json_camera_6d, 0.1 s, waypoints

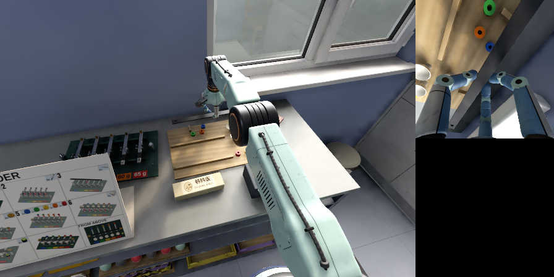R 24 -121 941, -2 59 81, -24 -79 57, 20, tips 0 -24 147, 12 9 144, -11 10 144. Base. Head -15 48. Camera 704, 0 -67 -74
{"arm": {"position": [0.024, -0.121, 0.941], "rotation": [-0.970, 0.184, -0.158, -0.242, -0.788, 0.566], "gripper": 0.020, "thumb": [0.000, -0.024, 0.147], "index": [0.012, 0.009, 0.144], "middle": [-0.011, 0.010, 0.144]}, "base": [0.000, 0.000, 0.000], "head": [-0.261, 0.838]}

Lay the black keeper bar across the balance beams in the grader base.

{"arm": {"position": [-0.001, -0.138, 0.904], "rotation": [-0.970, 0.185, -0.158, -0.242, -0.788, 0.566], "gripper": 0.004, "thumb": [0.000, -0.011, 0.141], "index": [0.009, 0.002, 0.141], "middle": [-0.010, 0.002, 0.141]}, "base": [0.000, 0.000, 0.000], "head": [-0.265, 0.827]}
